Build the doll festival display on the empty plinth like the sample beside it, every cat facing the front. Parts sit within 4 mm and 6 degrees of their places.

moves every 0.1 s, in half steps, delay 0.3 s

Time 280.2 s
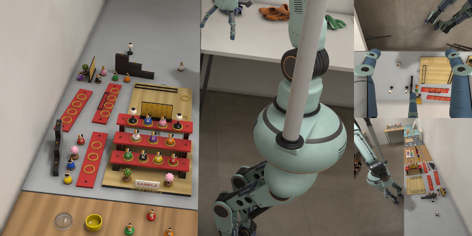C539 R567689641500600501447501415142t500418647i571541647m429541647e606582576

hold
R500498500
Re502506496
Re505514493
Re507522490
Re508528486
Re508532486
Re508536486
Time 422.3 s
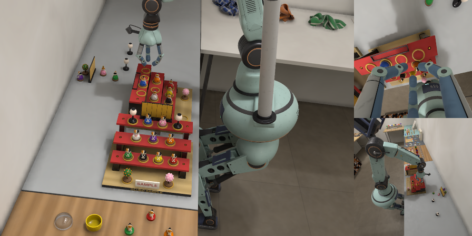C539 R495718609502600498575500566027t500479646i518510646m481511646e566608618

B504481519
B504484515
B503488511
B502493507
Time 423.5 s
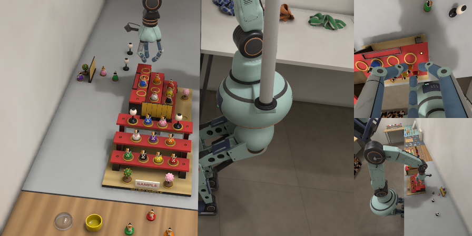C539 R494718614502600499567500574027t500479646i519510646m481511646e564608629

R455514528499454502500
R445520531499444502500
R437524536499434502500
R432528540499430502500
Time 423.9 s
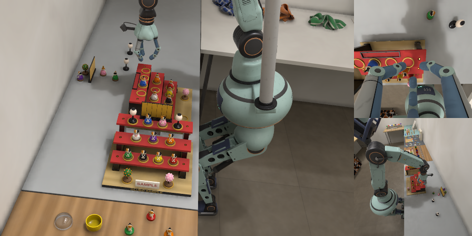C539 R488718618502600499550500587034t500475646i522512647m478513646e558610629

R432540542498428504500
R432552540500428504500
R438558538500434504500
R444560533501442503500
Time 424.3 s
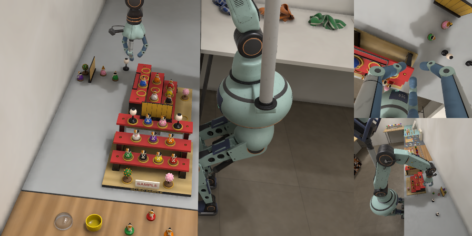C539 R474724626502600499503501600034t500475646i522513647m478513646e545617631

R459558524501456503500
R474554515499470502500
R487542510499484502500
R496530505
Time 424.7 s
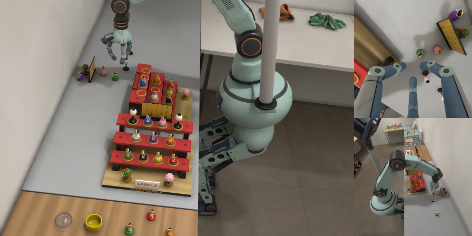C539 R461737634501600500457500590034t500475646i522513647m478513646e533627633

R497518501
R500510500
hold
R500500500500498500500
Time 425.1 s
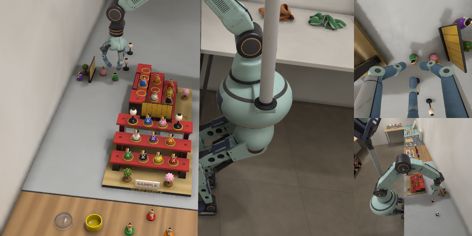C539 R459745636500600500448500586034t500475646i522513647m478513646e529631634

hold
hold
R500510500
R497520501502498501500
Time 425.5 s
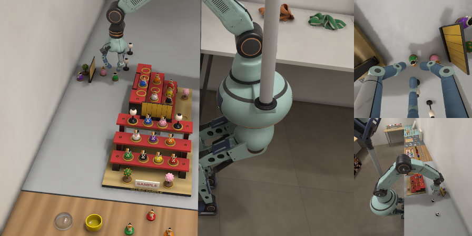C539 R459746636500600500448500585034t500475646i522513647m478513646e528632634

R497530501
R500534500500498500500
R500532500
R500524500
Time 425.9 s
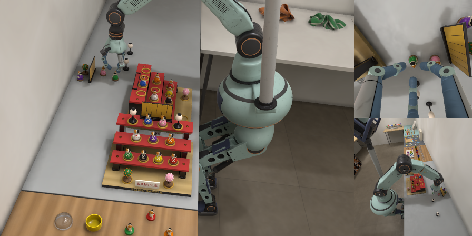C539 R458749636500600500447499585034t500475646i522513647m478513646e527634633

R500516500
R500510500
hold
R500502500
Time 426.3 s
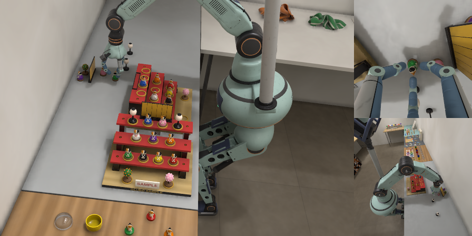C539 R458755636500600500446500584034t500475646i522513647m478513646e525636634

hold
hold
hold
Rt500511500i490494500m510494500
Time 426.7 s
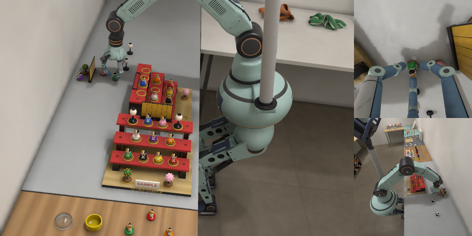C539 R458756636500600500446500584034t500475646i522513647m478513646e524637634

hold
Rt500510500i490495500m509494500
Rt500503499i494497498m505497498
Rt500507496i490494494m510494494
Rt500511494i484491490m515491490
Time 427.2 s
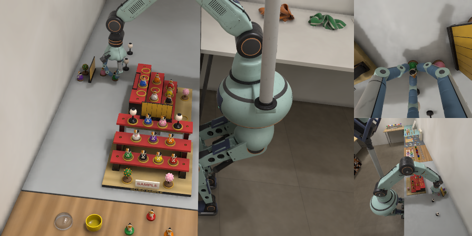C539 R458756636500600500446500584016t500484647i514508647m486508647e524637634

R501494498t500512494
R503484499500498500500i486492491
R507468494500492500500
R512450488500482500500
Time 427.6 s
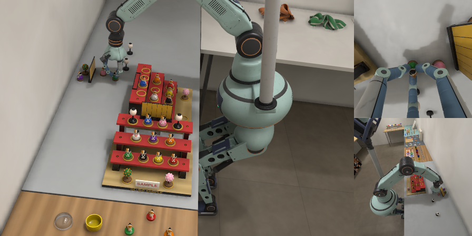C539 R458756636500600500446500584013t500485646i513507646m487507646e524636634

R521438476500466500500
R532430466499450497500
R541424457499438497500
R545416452499430497500
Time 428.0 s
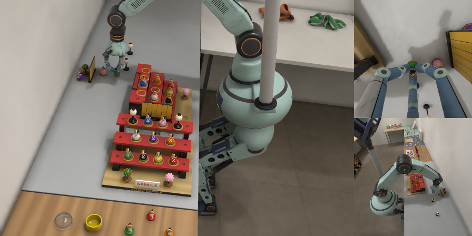C539 R460747634500600500438499578013t500485646i512507646m487507646e528632633

R548418449499426497500
R548426449499426497500
R548440449499426497500
R548456449497426497500
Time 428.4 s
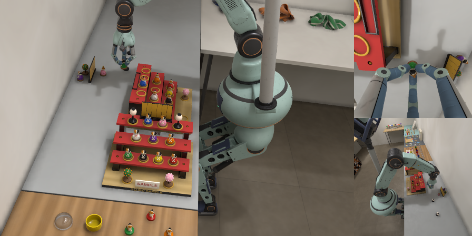C539 R471728623501600500406500534013t500485646i512507646m487507646e543619629

R548468449497424497500
R548478449496424498500
R548482449496426498500i487492492
R548482449497426497500
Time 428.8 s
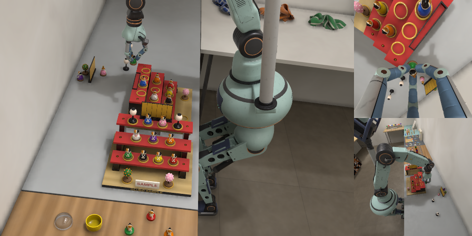C539 R480718613502600500401502485013t500485646i512507646m487507646e552613627

R548482449497426497500
R549484447496424498500
R549490447496424498500
R548496449496426498500
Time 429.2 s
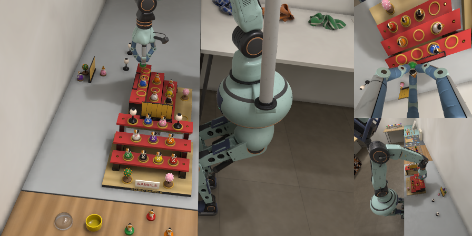C539 R492714600503600500429502429013t500485646i512507646m488507646e562609626

R548504449497426497500
R547512451497426497500
R548526449494426498500
R550540450494426498500
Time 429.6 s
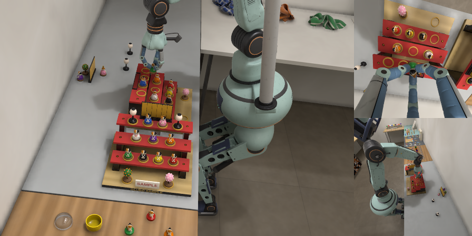C539 R503713589503600500479501402013t500485646i512507646m488507646e566607625

R547556453494428498500t500512494i488492493m513491492
R540570458496438498500
R529574469496454498500
R517568481498474499500
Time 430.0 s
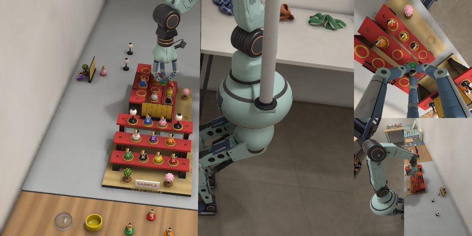C539 R512719579504600500527499404013t500485646i512507646m488507646e566607623

R508556491497488501500
R503538497497496501500
R502524501
R501512503500500500500
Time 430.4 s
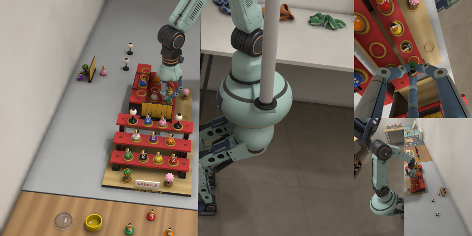C539 R517736573505600500555497417013t500485646i512507646m487507646e558612615

R500504500
hold
hold
hold
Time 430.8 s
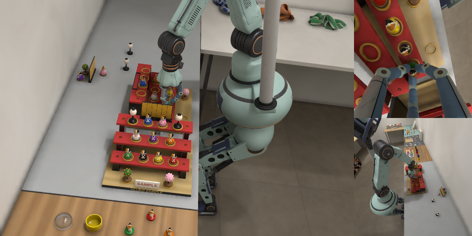C539 R518739573505600500556497417013t500485646i512507646m487507646e557613614

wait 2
R501506498503500499500
R501512494505500498500
R501512494505500498500t500512493i489491493m512491492
R502508496
R501506498
R499508497
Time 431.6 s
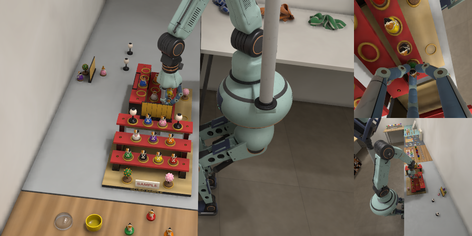C539 R518741572506600502556498417013t500485646i512507646m487507646e555614612

R499508497
R498506499
R500504500
hold
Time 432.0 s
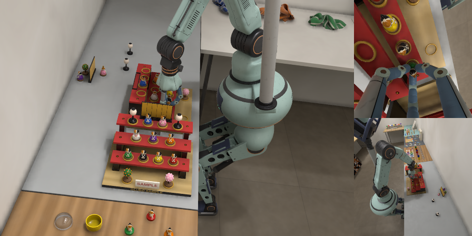C539 R518743571506600503556499417013t500485645i513506646m487507645e554615610

hold
hold
Rt500506497i494496497m506495497
Rt500501500i499500500m501500500
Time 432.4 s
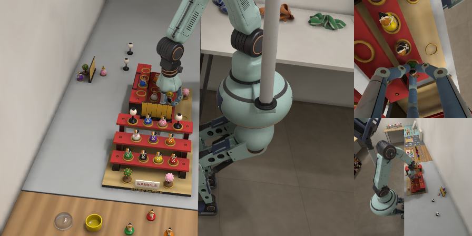C539 R518743571506600503556499417013t500485645i513506646m488507645e554615610

Rt500498500i502501500m498501500
Rt500497500i503502500m497502500
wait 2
Rt500499500i502502500m498501500
Rt500498500i502502500m498502500
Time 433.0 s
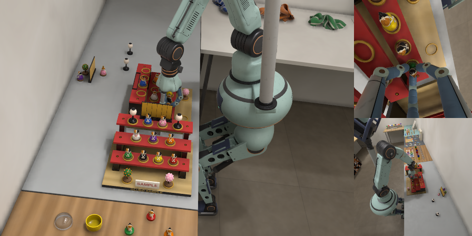C539 R518743571506600503556499417020t500481646i516508646m484509646e554615610

R500494500t500498501
R500482500i502501501m498501501
R499464502
R499446502
R490428509
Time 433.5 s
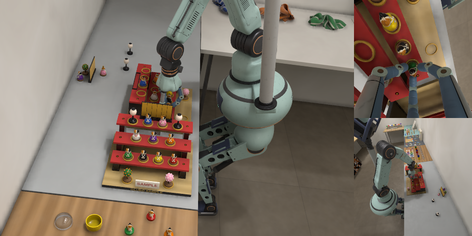C539 R518742571506600502556499417025t500479646i518510646m482510646e555614611

R478414521
R458410541500502500500
R437420560
R419440576500502500500
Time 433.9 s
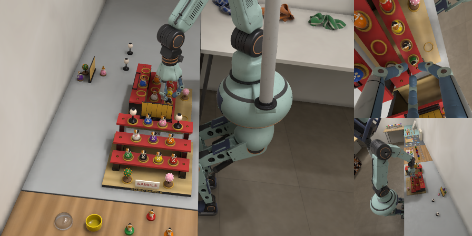C539 R515726574506600502555499417027t500479647i519510647m481510647e562610618

R409466585499502502500
R405490589500502504500
R406514592500504504500
R406534590
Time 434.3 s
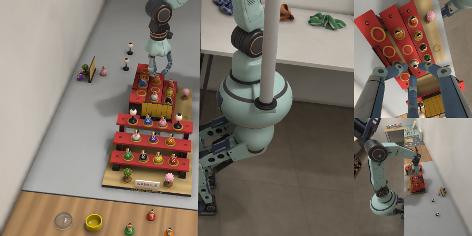C539 R499713589505600501554498416027t500479647i519510647m481510647e563608624

R408548587501502503500
R409554585500502504500
R408556587500502504500
R410556587500502504500
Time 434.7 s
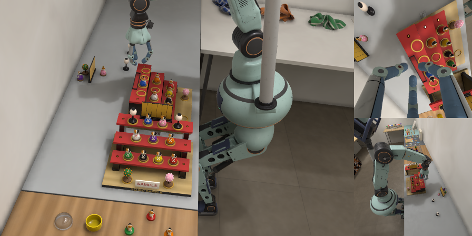C539 R479718609504600501552498415027t500479647i519510647m481510647e551614626

R410556587500504504500
R414552583
R419550576500502504500
R434550561
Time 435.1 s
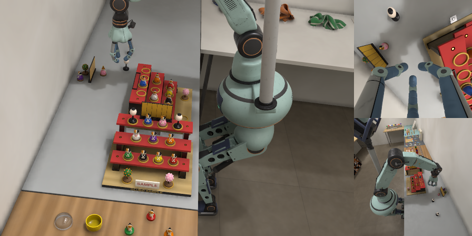C539 R460729628502600500551499414027t500479647i519510647m481510647e535625630

R455550544
R471546527501502503500
R485538513
R497526503
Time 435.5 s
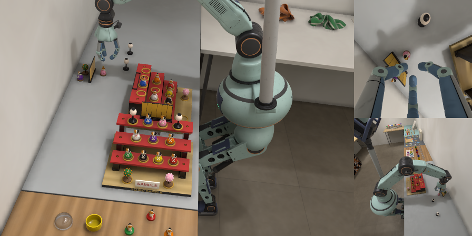C539 R446739641501600500550499413027t500479647i519510647m481510647e523638636

R498514499
R498508499
hold
hold
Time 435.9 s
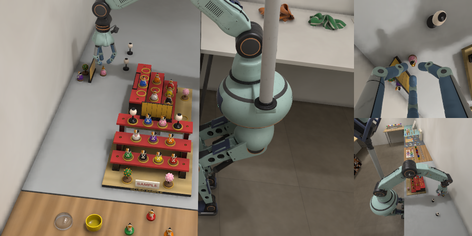C539 R444745643500600500549500413027t500479647i519510647m481510647e520642637

hold
Rt500495500i503502500m497502500
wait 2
Rt500499500
R500506500
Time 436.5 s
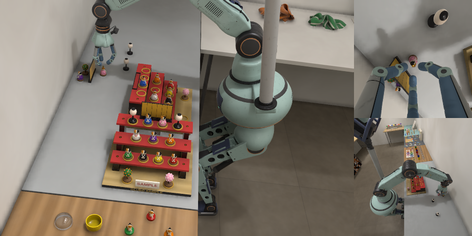C539 R444746643500600500549500413030t500477647i520511647m480511647e520642637

R501514498
R499526497
R498536499
R500536500
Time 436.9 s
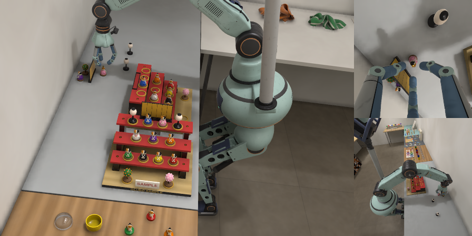C539 R444747643500600500549500413034t500474647i522512647m478512647e520643637

R502528501
R500520500
R500512500
R500508500
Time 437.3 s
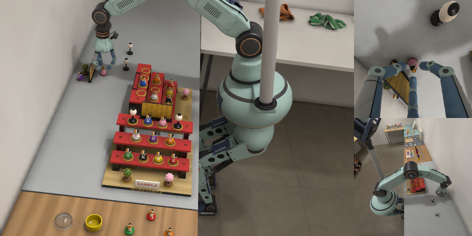C539 R444754643500600500549500413034t500474647i522512647m478512647e518646637

hold
hold
hold
Rt500512500i489494500m511494500
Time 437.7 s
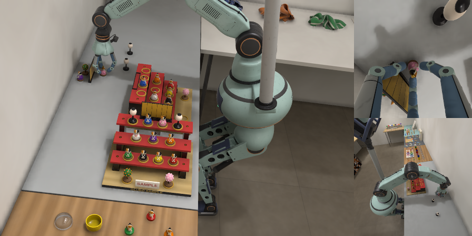C539 R444756643500600500549500413034t500474647i522512647m478512647e517647637

hold
Rt500505500i497498499m503498499
Rt500505498i493496496m507496496
Rt500509495i487492492m513493492
Rt500513493i483490490m517490490
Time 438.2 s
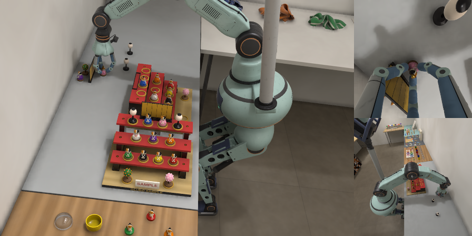C539 R444756643500600500549500413018t500483647i515508648m485508648e517647637

R500494500i484491491m516491491
R500484500
R503466497
R507448494
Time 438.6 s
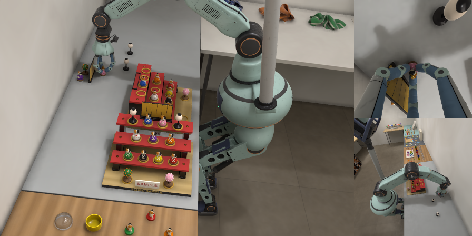C539 R444756643500600500549500413015t500485646i514507646m486508646e517647637

R520434480500502500500
R540432463501504498500
R561432446501506498500
R573432432499510497500
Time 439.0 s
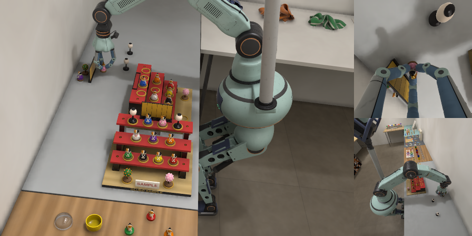C539 R445747642500600500549500413015t500485646i514508646m486508646e522640636

R583434425500510496500
R586436422500510496500
R586438422500510496500
R586440422498510495500
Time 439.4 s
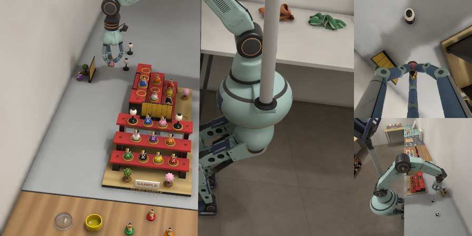C539 R456735631500600500545500411015t500485646i514508646m486508646e531629632

R584450421498512495500
R579466428500510496500
R566486437500508496500
R551506452500506496500
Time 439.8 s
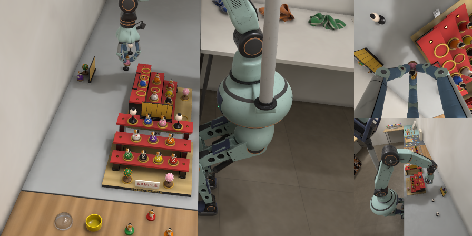C539 R475721614502600500538499408015t500485646i514508646m486508646e548616627

R534520467500504496500
R516524483499502497500
R507522494498502499500
R500512500
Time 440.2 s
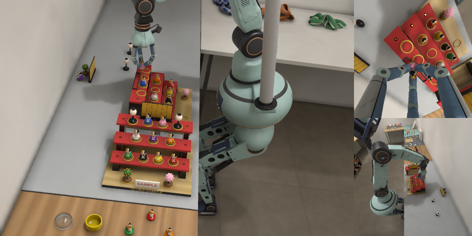C539 R490717601504600500532498405015t500485646i514508646m486508646e558611625

R500506500
R500502500
hold
hold
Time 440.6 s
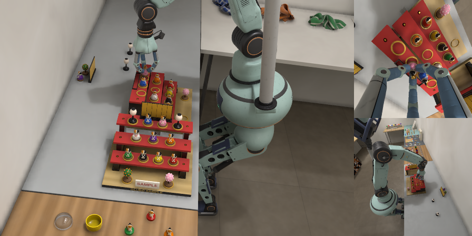C539 R492722598505600499531498405015t500485646i514508646m486508646e557611624

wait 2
R501508503500496500500
R500514504500494500500
R500514504500496500500
R499510502
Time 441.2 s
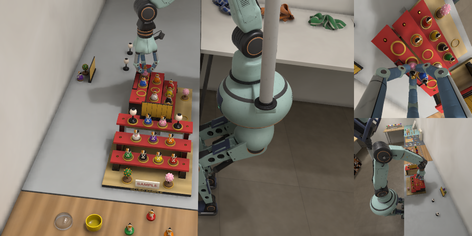C539 R492722598505600499531497405015t500485646i514508646m486508646e556611624

R498508499
R497508497
R499508497
R500506500
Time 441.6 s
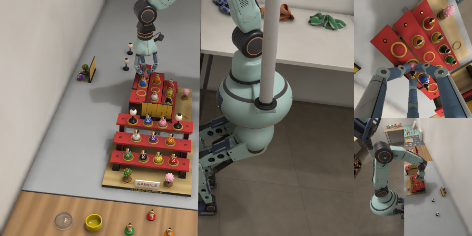C539 R492725599505600499534497406015t500485646i514508646m486508646e555612624

R500504500
hold
hold
Rt500508496i488494494m512494494
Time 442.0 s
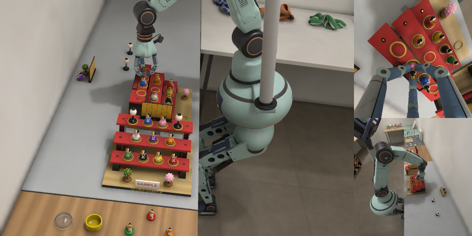C539 R492726599505600499534497406015t500485646i514508646m487508646e554612623

Rt500503499i496498498m504498498
Rt500499500i501500500m499500500
Rt500497500i503501500m497501500
Rt500497500i502501500m497501500
Rm498501500
Ri501501500
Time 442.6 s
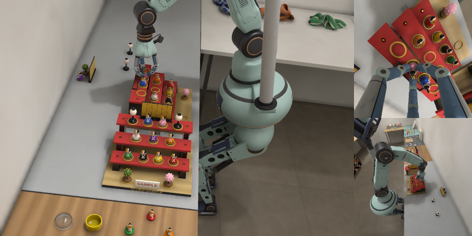C539 R492726599505600499534497406019t500483646i516509646m485509646e554612623

hold
R500498500
R500488500t500499500i501501500m499501500
R500476500t500498500
R499456502
R496444509
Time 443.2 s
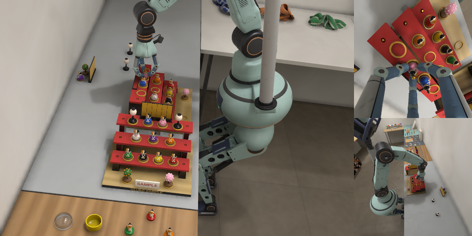C539 R492726599505600499534497406023t500481646i517510646m483510646e555612624

R485452539500502500500
R471472572499504502500
R462504597501504503500m499500500
R458532606501506503500
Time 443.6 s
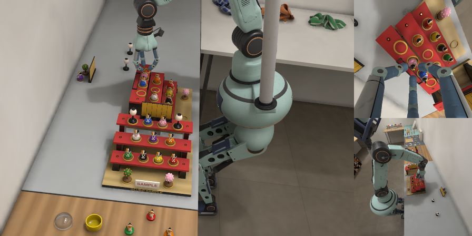C539 R491716600505600499534498406025t500479646i518510646m482510646e559610626

R457548610501508503500
R458554612503506503500
R458554612503506503500
R458552608503506503500
